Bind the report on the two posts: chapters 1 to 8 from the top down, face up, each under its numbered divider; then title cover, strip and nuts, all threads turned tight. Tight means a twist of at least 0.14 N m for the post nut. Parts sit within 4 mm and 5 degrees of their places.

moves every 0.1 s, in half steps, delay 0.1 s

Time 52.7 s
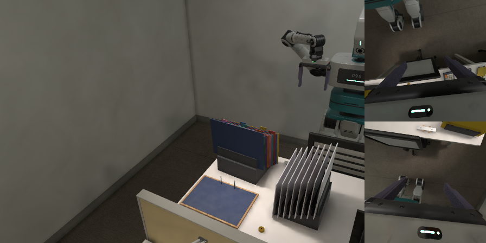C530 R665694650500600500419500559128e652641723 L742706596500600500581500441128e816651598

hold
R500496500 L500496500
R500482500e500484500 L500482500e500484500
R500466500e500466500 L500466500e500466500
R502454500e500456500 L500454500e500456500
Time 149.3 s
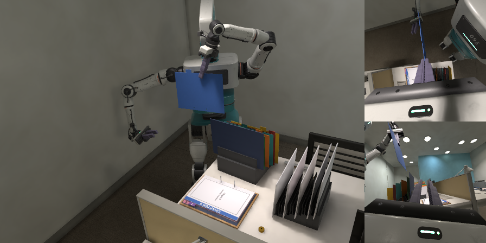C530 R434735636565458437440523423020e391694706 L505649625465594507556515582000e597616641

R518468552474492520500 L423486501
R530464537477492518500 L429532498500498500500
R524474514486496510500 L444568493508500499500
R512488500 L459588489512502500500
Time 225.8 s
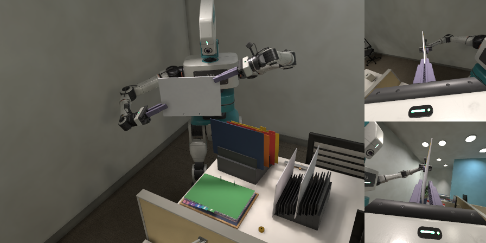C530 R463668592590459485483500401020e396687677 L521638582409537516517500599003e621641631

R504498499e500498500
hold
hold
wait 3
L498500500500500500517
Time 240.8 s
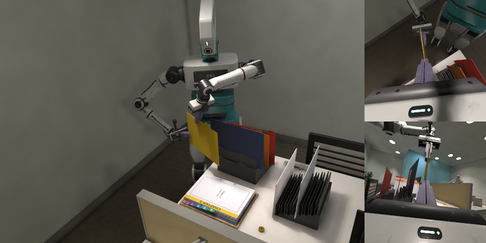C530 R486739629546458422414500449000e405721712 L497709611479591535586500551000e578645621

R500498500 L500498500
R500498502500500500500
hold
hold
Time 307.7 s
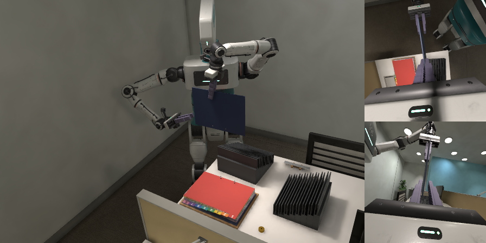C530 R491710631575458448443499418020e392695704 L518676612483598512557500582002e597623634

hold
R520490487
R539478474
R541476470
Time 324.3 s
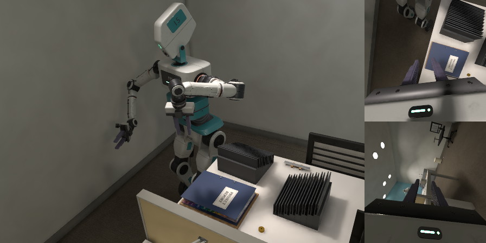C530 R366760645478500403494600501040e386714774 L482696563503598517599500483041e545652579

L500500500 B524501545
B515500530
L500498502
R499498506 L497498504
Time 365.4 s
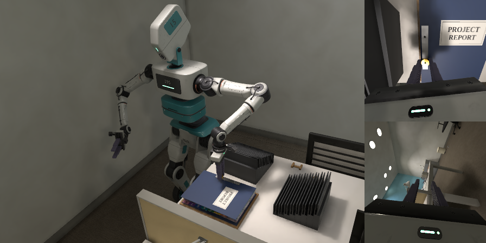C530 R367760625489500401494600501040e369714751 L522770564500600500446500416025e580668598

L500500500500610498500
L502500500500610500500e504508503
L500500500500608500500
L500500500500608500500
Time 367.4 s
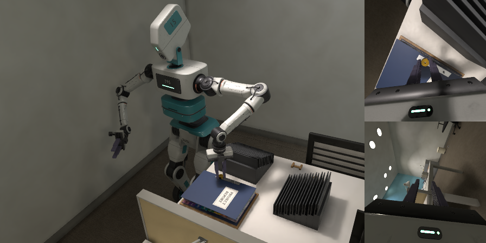C530 R367760625489500401494600501040e369713751 L522770564500600500600500499024e580668598

L502498502500602500510
L502498502500566498500
L502498502500518498500
L502498502500460500500
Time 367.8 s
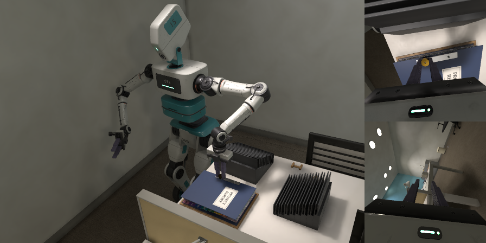C530 R367760625489500401494600501040e369714751 L521770564500600500577500436024e580668598

L502498502500412500500
L502498502500392500500
L500498500500390500500
L500500498500390500500e502510500
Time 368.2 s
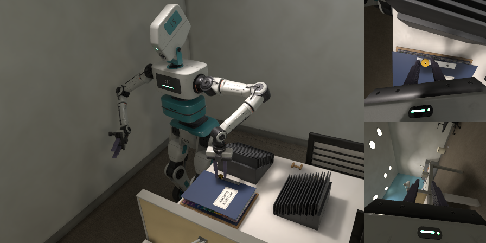C530 R367760625489500401494600501040e369714751 L522770565500600500598500482034e580667598

L500502498500390500500
L498500500500390500500
L500500502500390500500
L500500500500392502500
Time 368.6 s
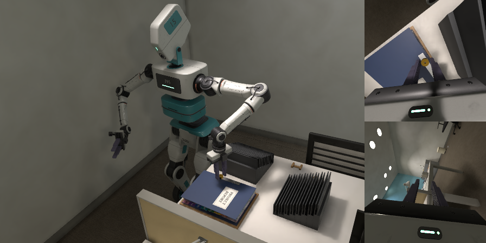C530 R367760625489500401494600501040e369713751 L522770564500600500579500561034e580669598

L500500500500392502500
L500500500500390500500
L500500500500390500500
L500500500500392500500
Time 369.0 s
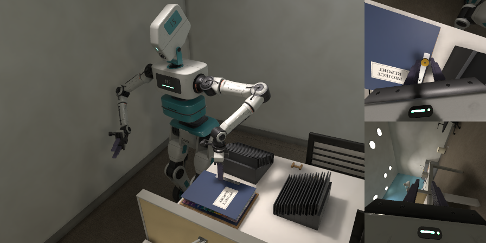C530 R367760625489500401494600501040e369713751 L522770565500600500508500600034e580668598

L500500500500392500500
L500500500500390500500
L500500500500390500500
L500500500500392500500
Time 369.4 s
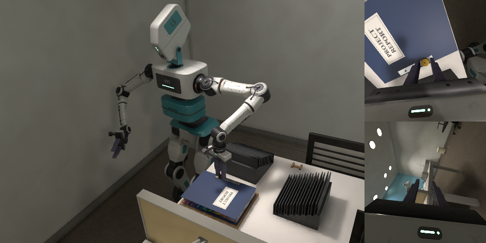C530 R367760625489500401494600501040e369713751 L522770565500600500432500573034e580668598

L500500500498392500500e504506503
L500500500498390500500
L500500500500390500500
L500500500500392500500
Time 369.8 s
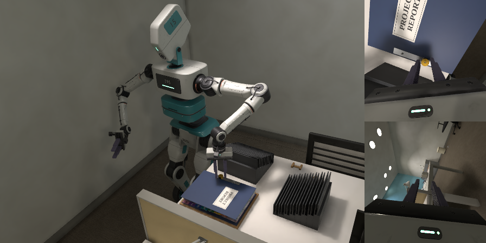C530 R367760625489500401494600501040e369714751 L522770564500600500400500500034e580669598

L500500500500392500500
L500500500500390500500
L500500500500390500500
L500500500500392500500
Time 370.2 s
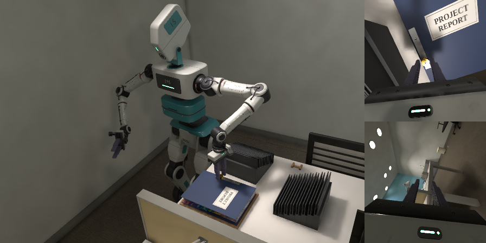C530 R367760625489500401494600501040e369714751 L522770565500600500433500426034e580669598

L500500500500398500487
L500500500500434500500
L500500500500476500500
L500500500500496500500
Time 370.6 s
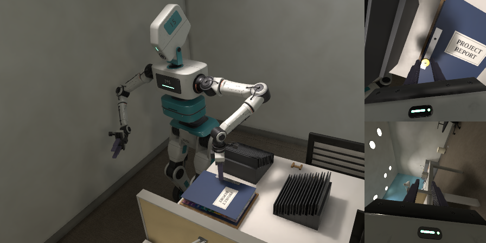C530 R367760625489500401494600501040e369714751 L522770565500600500495500400034e580668598

hold
L500500502500500500500
L500500502500500500494
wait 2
L500500500500546500500
L500500500500592500500
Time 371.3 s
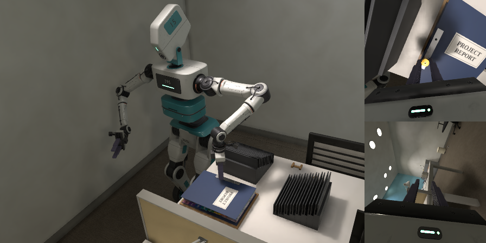C530 R367760625489500401494600501040e369714751 L522770564500600500498500400026e580668598

L500500502500608500500e504506503
L500500502500608500500
L500500502500610500500
L500500502500610500500
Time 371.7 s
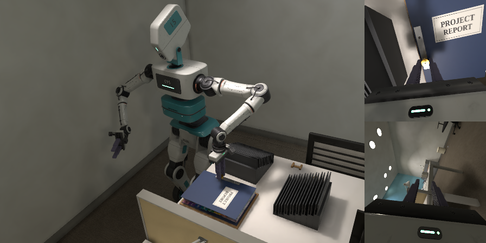C530 R367760625489500401494600501040e369714751 L522770564500600500430500429026e580669598

L500500502500608500500
L500500502500608500500
L500500502502610498500
L500500502502610498500
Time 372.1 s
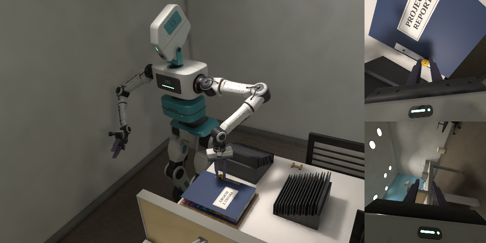C530 R367760625489500401494600501040e369714751 L522770564500600499400500503026e580668598

L500500502500610500500
L500500502500610500500
L502500502500608500500
L502500502500608500500
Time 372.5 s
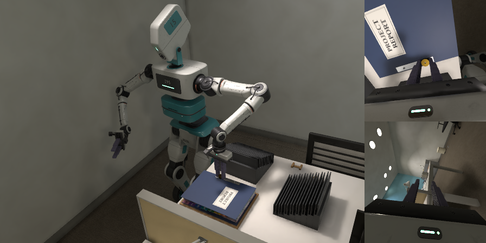C530 R367760625489500401494600501040e369714751 L522770564500600500436500576026e580668598

L502500502500610498500e502506500
L502500500500610498500
L500500500500610498500
L500500500500608500500
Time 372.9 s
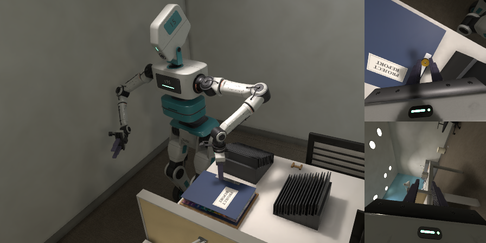C530 R367760625489500401494600501040e369713751 L522770564500600500513500599026e580668598

L500500500500608500500
L500498500500610498500
L500498500500610498500
L500498500500610500500
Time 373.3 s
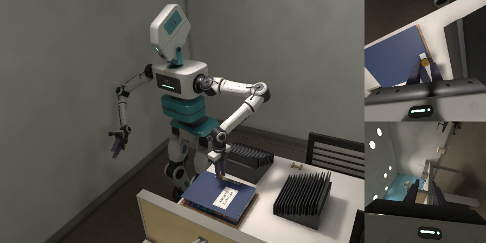C530 R367760625489500401494600501040e369713751 L522770564500600500582500558026e580668598

L500498500500608500500
L500498500500608498500
L500498500500610498500e502508500
L500498500500602500510
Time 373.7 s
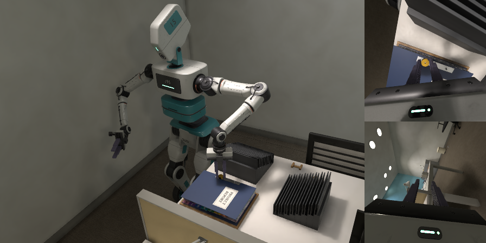C530 R367760625489500401494600501040e369713751 L522770564500600500598500479026e580668597

L500498500500566500509
L500498500500518500500
L500498500500460500500
L500500500500414500500
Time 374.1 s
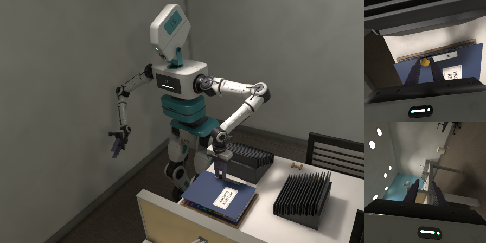C530 R367760625489500401494600501040e369714751 L522770564500600500577500436036e580668598

L500502500500394500500
L500500500500390500500
L500500500500390500500
L500500500500392500500
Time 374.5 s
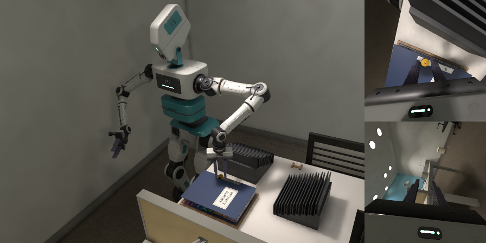C530 R367760625489500401494600501040e369714751 L522770564500600500600500503035e580668598

L500500500500392500500
L500500500500390500500
L500500500500390502500
L500500500500392502500
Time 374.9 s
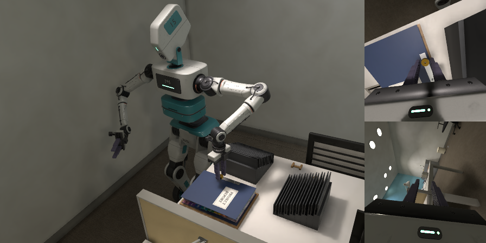C530 R367760625489500401494600501040e369714751 L522770564501600500565500576035e580668597

L500500500500392500500
L500500500500390500500e500508500
L500500500500390500500
L500500500500392500500
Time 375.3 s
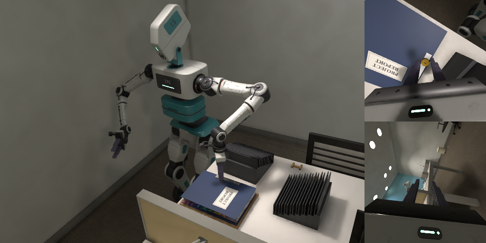C530 R367760625489500401494600501040e369714751 L522770564500600500488500599035e580668598

L502500502500392500500
L500500500500392500500
L500500500500390500500
L500500500500390500500
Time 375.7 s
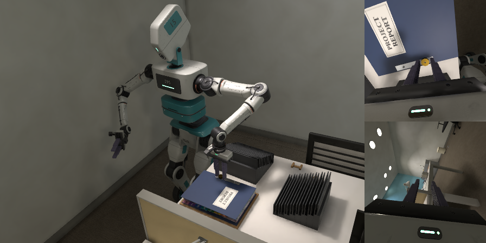C530 R367760625489500401494600501040e369714751 L522770564500600500419500559035e580668598

L500500500498392500500
L500500500498392500500
L500500500500390500500
L500500500500390500500e502506500
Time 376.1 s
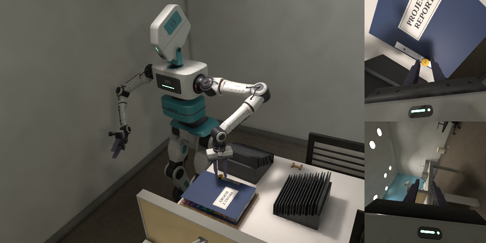C530 R367760625489500401494600501040e369714751 L522770565500600500402500480035e580668598

L500500500500392500500
L498500500500400500486
L500500500500434500500
L500500500500474500500
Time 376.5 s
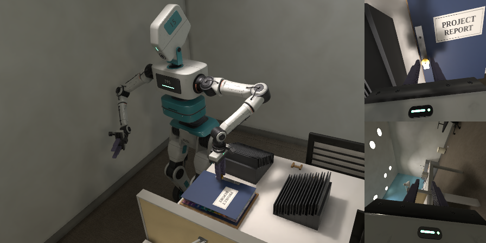C530 R367760625489500401494600501040e369714751 L522770564500600500447500415035e580669598

hold
hold
hold
L500500500500500500496
hold
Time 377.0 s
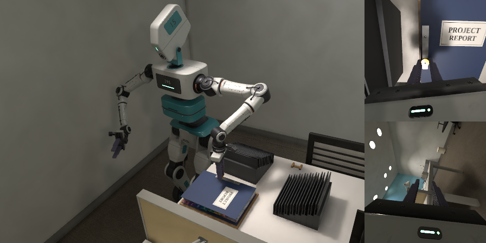C530 R367760625489500401494600501040e369714751 L522770564500600500457500410024e580669598

hold
L500500500500546500500
L500500500500592500500
L500500500500608500500
L500500500500608500500
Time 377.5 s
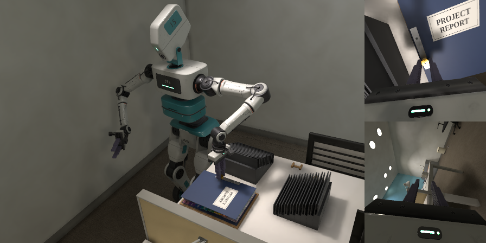C530 R367760625489500401494600501040e369714751 L522770564500600500422500437024e580669598

L500500500500608500500
L500500500500608500500
L500500500500610500500e500506500
L500500500500610500500
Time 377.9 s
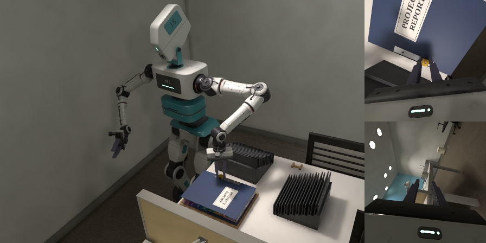C530 R367760625489500401494600501040e369714751 L522770564500600500401500514024e580668598

L500500500500608500500
L500500500500608500500
L500500500500610500500
L500500500500610500500
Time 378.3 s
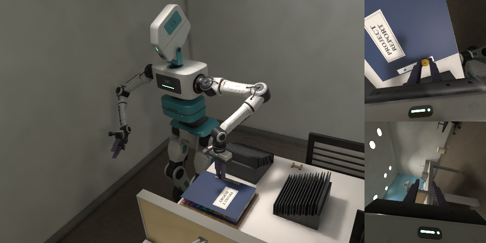C530 R367760625489500401494600501040e369714751 L522770564500600500443500582024e580668598

L500500500500608498500
L500500500500602498500
L500500500500564500500
hold
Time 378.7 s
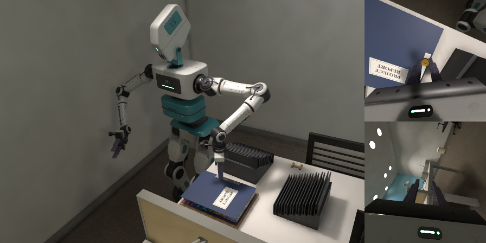C530 R367760625489500401494600501040e369714751 L522770564500600500516500599024e580668597

hold
L500500500500500500500
L500500500500504500504
L500500500500524500500
